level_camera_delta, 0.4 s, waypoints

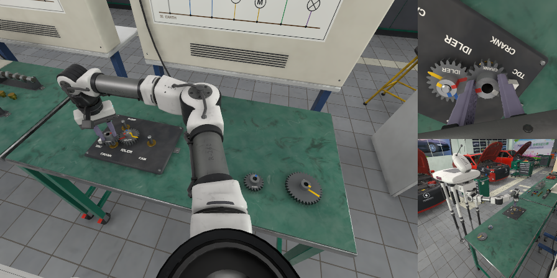R -360 530 467, 0 100 0, -88 0 -48, 29. Base. Head 13 50. Camera 602, 0 77 64, 100 0 0

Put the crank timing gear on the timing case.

R500510500500500500471 B500500500
